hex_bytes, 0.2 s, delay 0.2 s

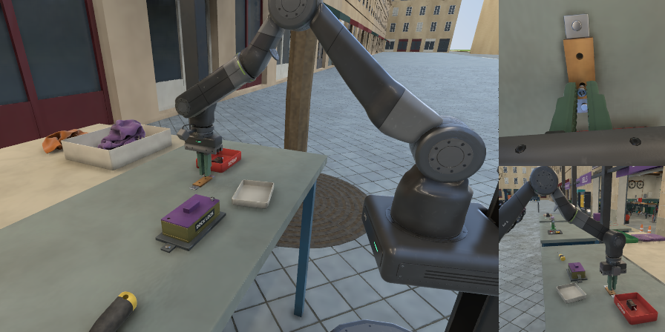R -141 372 859, 0 100 0, -90 0 43, 10. Base. Camera 404, 0 38 93, 100 0 0

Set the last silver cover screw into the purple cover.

9C476E711800800800FFF800800800
